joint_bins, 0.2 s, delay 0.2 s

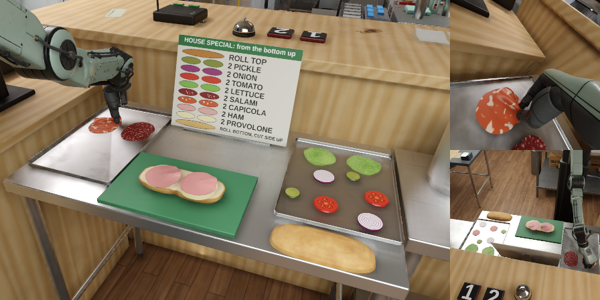R joints -22 45 30 25 -45 -44, 725 344 24, 0 0 -100, 61 79 0, 0, tips 20 36 148, 25 55 148, 8 52 80, -13 50 71. Torso joints 787. Base. Camera -44 -516 609, 73 40 -54, 50 -86 4

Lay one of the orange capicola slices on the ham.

128 119 160 120 107 140 0 128 128 128 128 128 128 128 129 127 128 128 127 128 128 128 128
